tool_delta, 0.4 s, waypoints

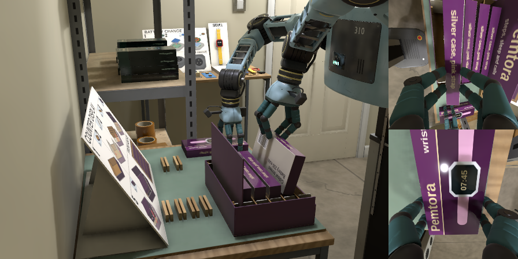R 113 496 1255, 0 100 1, -20 -1 98, 94, tips 19 -55 131, 19 55 131, -19 56 131, -19 -55 131. L 196 349 946, -24 97 -5, -95 -24 -21, 21, tips 19 18 130, 19 -19 130, -19 -19 130, -19 18 130. Base. Camera 525, -1 34 94, 100 2 0

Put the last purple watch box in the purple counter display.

R500500485500500500480t500528501i500455497m500456498r500544497 L500510513517500500485t500478490i500534480m500535480r500466480 B500500500
